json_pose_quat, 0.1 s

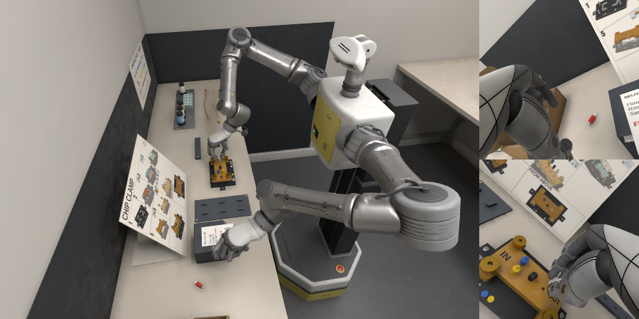R 554 -95 81, 0 0 -100, 99 16 0, 3, tips 17 40 134, 25 59 135, 7 59 136, -11 46 60. L 565 420 142, 32 11 -94, -89 -32 -34, 34, tips 14 -16 125, 16 -86 127, 7 -47 80, -11 -43 71. Base. Camera 571 818 891, -9 -73 -67, -99 14 -2
{"right": {"position": [0.554, -0.095, 0.081], "rotation": [0.002, 0.647, 0.762, 0.000], "gripper": 0.003, "thumb": [0.017, 0.040, 0.134], "index": [0.025, 0.059, 0.135], "middle": [0.007, 0.059, 0.136], "ring": [-0.011, 0.046, 0.060]}, "left": {"position": [0.565, 0.420, 0.142], "rotation": [0.139, -0.807, 0.565, -0.098], "gripper": 0.034, "thumb": [0.014, -0.016, 0.125], "index": [0.016, -0.086, 0.127], "middle": [0.007, -0.047, 0.080], "ring": [-0.011, -0.043, 0.071]}, "base": [0.000, 0.000, 0.000]}

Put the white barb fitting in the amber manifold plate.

{"right": {"position": [0.552, -0.093, 0.081], "rotation": [-0.001, 0.644, 0.765, -0.002], "gripper": 0.000, "thumb": [0.017, 0.047, 0.132], "index": [0.024, 0.055, 0.134], "middle": [0.007, 0.053, 0.133]}, "left": {"position": [0.565, 0.420, 0.143], "thumb": [0.013, -0.015, 0.125], "index": [0.016, -0.085, 0.126], "ring": [-0.011, -0.043, 0.070]}}
